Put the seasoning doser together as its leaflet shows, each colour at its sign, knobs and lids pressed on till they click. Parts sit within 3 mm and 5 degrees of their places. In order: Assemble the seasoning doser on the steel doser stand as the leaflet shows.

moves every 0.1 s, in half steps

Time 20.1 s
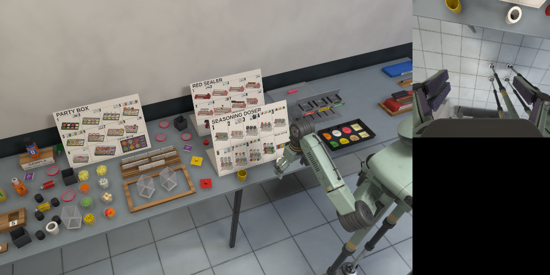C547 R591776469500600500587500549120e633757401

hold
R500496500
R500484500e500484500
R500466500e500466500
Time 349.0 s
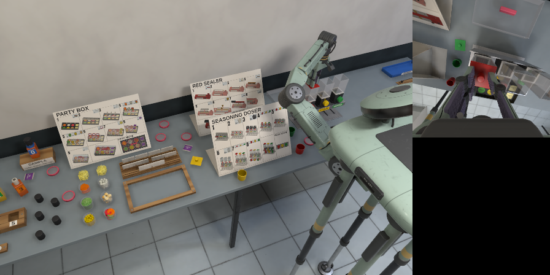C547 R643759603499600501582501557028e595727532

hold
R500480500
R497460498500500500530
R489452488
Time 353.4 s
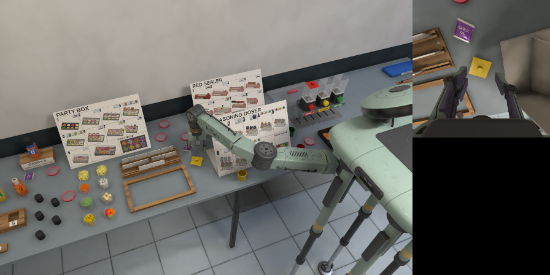C547 R490810527501600499599499510058e561757472

R501506503
hold
hold
hold
R499514494500500500474
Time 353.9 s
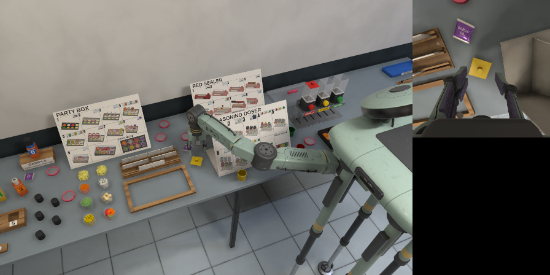C547 R490810527500600500600500510058e560758472

R496528491
R496538491
R496542495502500501500
R499542497
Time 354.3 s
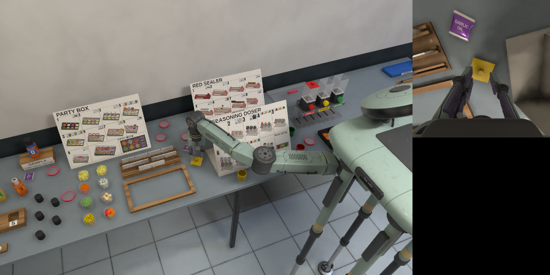C547 R489819525500600500599500510032e560762470

R500538500e499514494
R500530500e497508501
R500522500
R500512500
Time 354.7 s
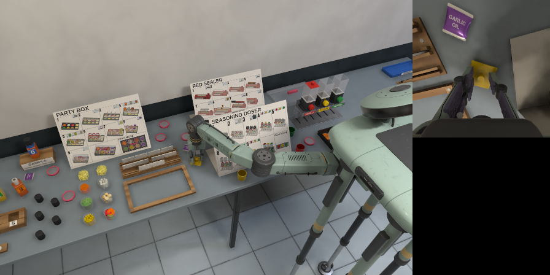C547 R489824525500600500600500510032e560764469

hold
hold
R500500500500500500490
R500500500500500500490
R500500500500500500490
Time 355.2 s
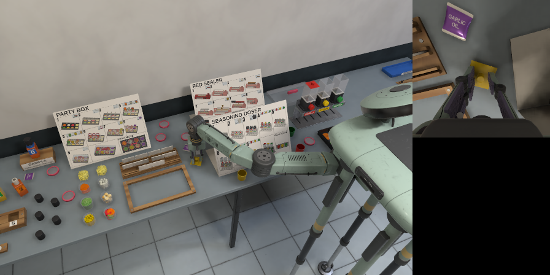C547 R489824525500600500600500510025e560765469

R500500500500500500484
hold
hold
R500496500
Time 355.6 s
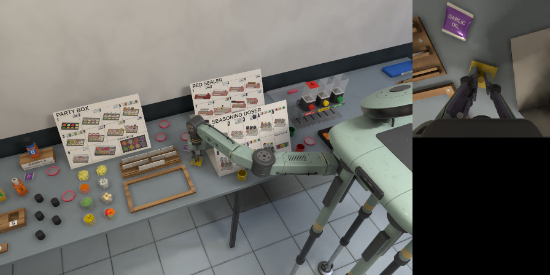C547 R489824525500600500600500510014e560765469

R500478500
R500456500
R500436500
R500424500
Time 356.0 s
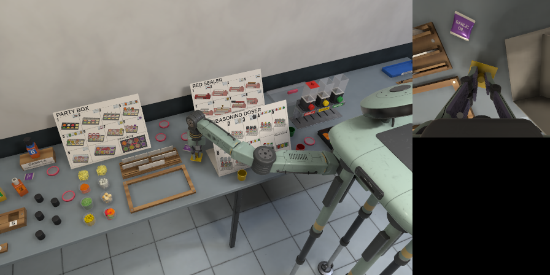C547 R489814525500600500599500510014e560761469

R503408495e505452508
R506396490e508442505
R514388478498498499500e513438494
R522396469
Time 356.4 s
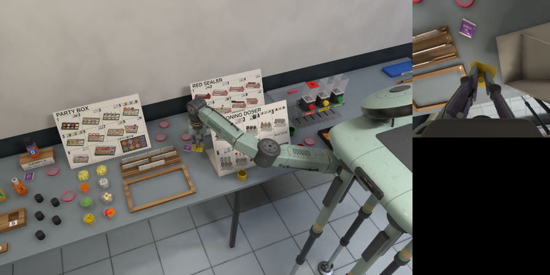C547 R491792522500600500599500511014e562750470

R533416455498496499500
R538436446498496499500
R532464452497496498500
R523482467
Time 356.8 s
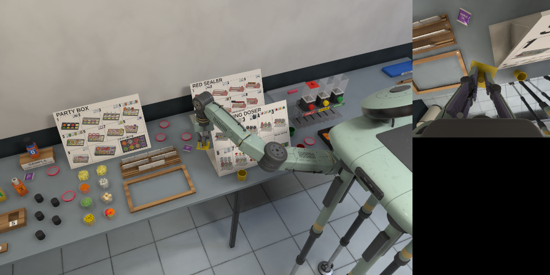C547 R499780512500600498599500513014e565743458

R511496486
R503500495
hold
hold
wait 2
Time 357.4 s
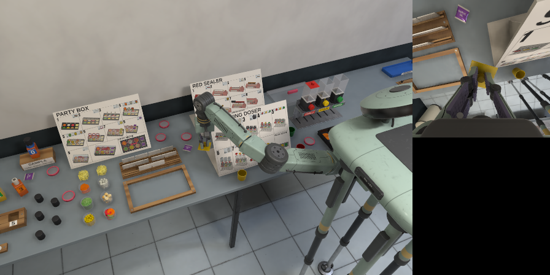C547 R499780511501600498599499513014e566743456

B500499500
B497495500
B494488500
B491481500
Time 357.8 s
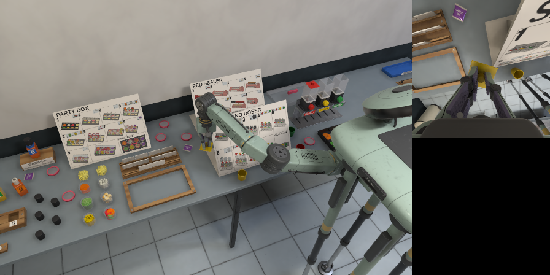C547 R503780511501600498599499513014e568743456

B488475501
B485471501
B483466501
B481462500
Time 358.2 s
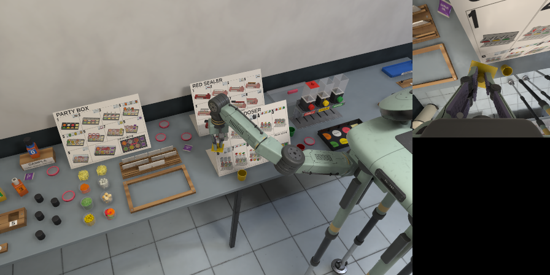C547 R517780509501600498599499514014e581743455

B480460500
B480459501
B479457501
B480459501
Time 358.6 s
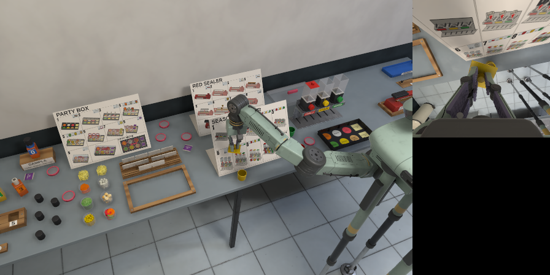C547 R537780507501600498599499514014e601743453

B480460501
B481462501
B483465500
B485470500
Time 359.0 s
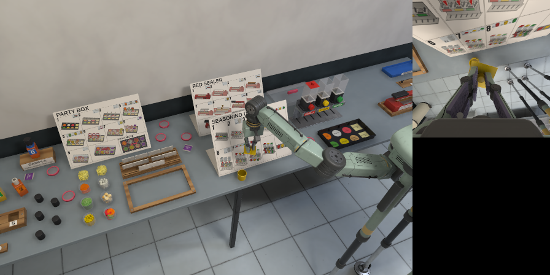C547 R554780505501600498599499514014e619743451

B487475500
B490481501
B494487501
B497493500
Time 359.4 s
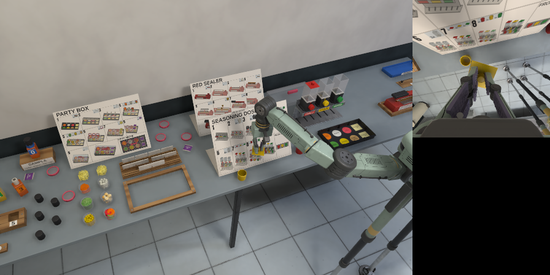C547 R562780504501600498599500514014e628743449

hold
hold
R502500501
R515494514500498500500
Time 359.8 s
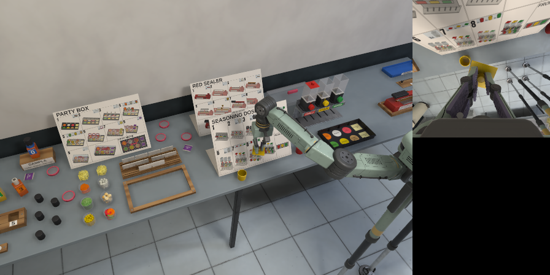C547 R563780504501600498599499514014e629743450

R532486532
R550478553500496500500
R564474567500494500500e503482514
R572472574500492500500e504476519
